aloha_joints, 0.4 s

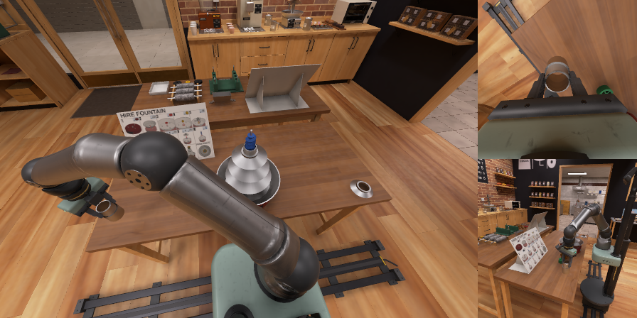R joints -56 45 16 72 -13 65 9, 308 573 160, 0 0 -100, 90 -44 0, 46. Torso joints 444. Base. Camera 8 138 710, 63 -10 -77, -16 -99 0
[-0.970, 0.778, 0.283, 1.251, -0.221, 1.138, 0.156, 0.42, 0.444, 0.000, 0.000, 0.000]

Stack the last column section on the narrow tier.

[-0.844, 0.539, 0.290, 1.513, -0.163, 1.110, 0.130, 0.33, 0.444, 0.000, 0.000, 0.000]
